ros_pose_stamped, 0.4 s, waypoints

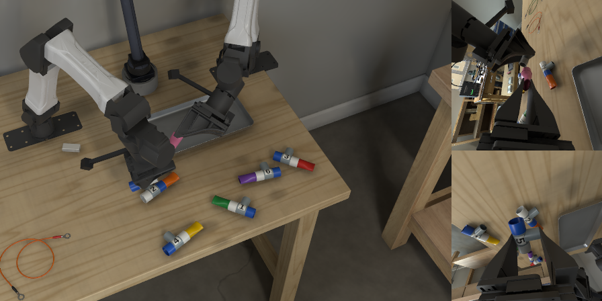R 375 -139 893, -5 30 -95, -99 12 9, 45. L 321 -20 939, 48 -79 -38, -48 12 -87, 11. Camera 1245 -395 2139, -54 30 -78, 44 90 4
right_pose: {position: {x: 0.3746, y: -0.1394, z: 0.8935}, orientation: {x: -0.649, y: 0.745, z: 0.131, w: 0.081}}
right_gripper: {position: 0.0450}
left_pose: {position: {x: 0.3209, y: -0.0203, z: 0.9387}, orientation: {x: -0.358, y: 0.748, z: -0.556, w: 0.053}}
left_gripper: {position: 0.0114}

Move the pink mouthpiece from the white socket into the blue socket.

right_pose: {position: {x: 0.3535, y: -0.1306, z: 0.8928}, orientation: {x: -0.288, y: 0.937, z: 0.198, w: 0.002}}
right_gripper: {position: 0.0402}
left_gripper: {position: 0.0071}
